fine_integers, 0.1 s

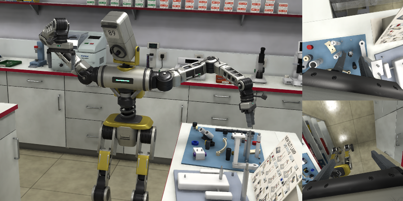R 301 -269 483, 0 0 -100, 0 -100 0, 110. L 148 698 223, 10 24 -97, 93 -38 0, 39. Base. Camera 2003 468 846, -95 -15 -28, -17 98 4
30055,-26900,48288,-31402,5,-10,11000,14777,69780,22279,-24736,-16628,-3306,3909,0,0,0

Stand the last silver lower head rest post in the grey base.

30076,-26887,48280,-31404,6,-12,11000,14366,69970,21410,-24634,-16754,-3200,3909,9,1,-1
